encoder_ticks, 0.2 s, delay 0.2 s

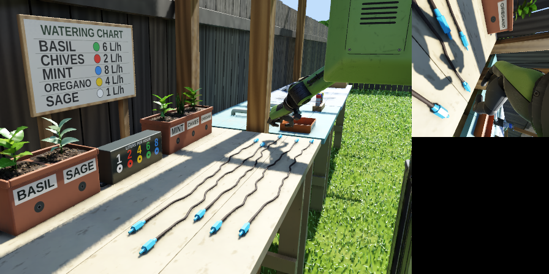R joints -41 77 103 -49 48, 345 -593 51, -10 -67 -73, 100 -6 -8, 13, tips 17 27 106, 17 67 108, 6 44 74, -10 40 66. Torso joints 778. Base. Camera 50 750 370, 42 -87 -26, -90 -44 0
1582,2921,3219,1491,2592,13,17,27,106,17,67,108,6,44,74,-10,40,66,778,0,0,2048

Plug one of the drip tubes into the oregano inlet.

1647,2821,3122,1648,2517,13,17,27,106,17,67,107,6,44,74,-10,40,66,778,0,0,2048
